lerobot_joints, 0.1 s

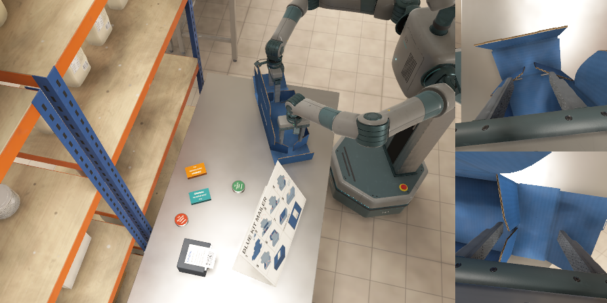R joints 84 33 -95 89 -89 74 -128, 657 -147 40, -1 16 -99, 5 -99 -16, 115. L joints 108 29 -124 95 -75 65 -31, 642 180 94, 0 0 -100, 100 2 0, 75. Torso joints 695. Base. Camera 960 1125 1626, -2 -52 -86, -99 11 -5
{"right_j1.pos": 84.4, "right_j2.pos": 33.2, "right_j3.pos": -95.4, "right_j4.pos": 88.8, "right_j5.pos": -88.7, "right_j6.pos": 74.2, "right_j7.pos": -128.2, "right_grip.pos": 90, "left_j1.pos": 107.7, "left_j2.pos": 29.0, "left_j3.pos": -123.7, "left_j4.pos": 94.5, "left_j5.pos": -75.3, "left_j6.pos": 64.5, "left_j7.pos": -30.9, "left_grip.pos": 58, "t1.pos": 694.6, "forward.pos": 0.0, "left.pos": 0.0, "turn_left.pos": 0.0}

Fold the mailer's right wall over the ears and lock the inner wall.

{"right_j1.pos": 84.1, "right_j2.pos": 30.6, "right_j3.pos": -97.7, "right_j4.pos": 88.1, "right_j5.pos": -91.0, "right_j6.pos": 73.6, "right_j7.pos": -125.7, "right_grip.pos": 90, "left_j1.pos": 107.0, "left_j2.pos": 28.8, "left_j3.pos": -123.8, "left_j4.pos": 93.8, "left_j5.pos": -75.0, "left_j6.pos": 64.5, "left_j7.pos": -31.6, "left_grip.pos": 59, "t1.pos": 693.3, "forward.pos": -0.2, "left.pos": -0.2, "turn_left.pos": 0.0}
